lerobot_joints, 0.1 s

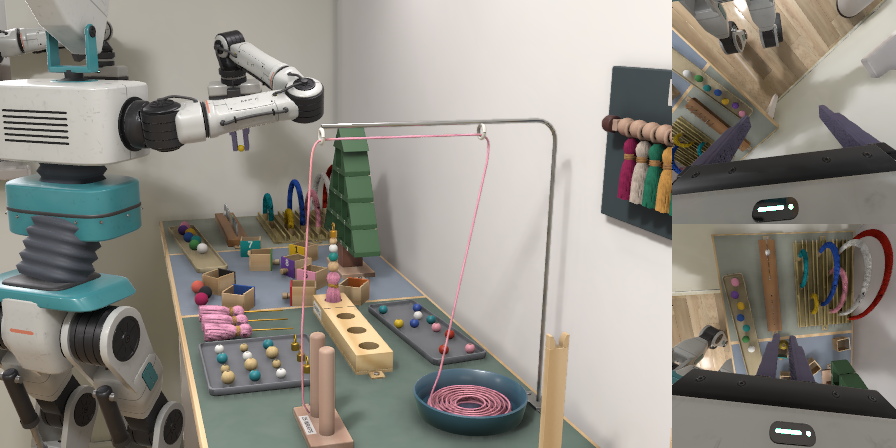R joints 102 55 -71 117 -81 106 41, 415 -232 261, 20 2 -98, 37 -93 6, 17. L joints 127 40 -101 100 -61 98 -121, 420 180 289, 0 0 -100, 0 100 0, 128. Torso joints 333. Base. Camera -1427 -1182 548, 91 34 -23, 35 -94 0
{"right_j1.pos": 101.8, "right_j2.pos": 54.8, "right_j3.pos": -71.1, "right_j4.pos": 117.0, "right_j5.pos": -80.5, "right_j6.pos": 106.1, "right_j7.pos": 41.5, "right_grip.pos": 13, "left_j1.pos": 126.7, "left_j2.pos": 39.9, "left_j3.pos": -101.5, "left_j4.pos": 100.0, "left_j5.pos": -60.6, "left_j6.pos": 97.7, "left_j7.pos": -120.8, "left_grip.pos": 100, "t1.pos": 333.3, "forward.pos": 0.0, "left.pos": 0.0, "turn_left.pos": 0.0}

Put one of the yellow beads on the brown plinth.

{"right_j1.pos": 102.1, "right_j2.pos": 47.7, "right_j3.pos": -77.0, "right_j4.pos": 110.8, "right_j5.pos": -84.7, "right_j6.pos": 100.7, "right_j7.pos": 38.2, "right_grip.pos": 9, "left_j1.pos": 126.6, "left_j2.pos": 39.9, "left_j3.pos": -101.5, "left_j4.pos": 99.9, "left_j5.pos": -60.6, "left_j6.pos": 97.6, "left_j7.pos": -120.8, "left_grip.pos": 100, "t1.pos": 333.5, "forward.pos": -0.1, "left.pos": 0.0, "turn_left.pos": 0.0}
